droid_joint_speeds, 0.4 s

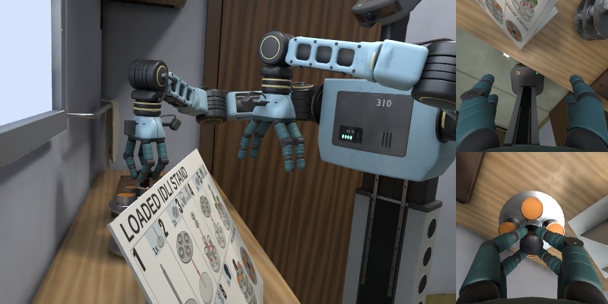R joints 79 41 -63 73 -104 105 114, 569 -285 179, 0 0 -100, -7 100 0, 10, tips 19 -14 129, 19 12 130, -19 13 130, -19 -13 129. L joints 104 6 -86 87 -76 97 -8, 408 -58 246, 0 0 -100, 0 -100 0, 112, tips 19 66 131, 19 -66 131, -19 -66 131, -19 66 131. Torso joints 667. Base. Camera 1002 455 386, -67 -72 -17, -74 67 7

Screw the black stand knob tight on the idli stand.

[0.00, 0.00, 0.00, 0.00, 0.00, 0.00, 0.00, 0.59, 0.001, -0.050, 0.011, 0.000, 0.067, 0.017, 0.000, 0.066, 0.017, 0.000, -0.065, 0.017, 0.00, 0.00, 0.00, 0.00, 0.00, 0.00, 0.00, 0.00, 0.000, 0.000, 0.000, 0.000, 0.000, 0.000, 0.000, 0.000, 0.000, 0.000, 0.000, 0.000, 0.000, 0.000, 0.000, 0.000]
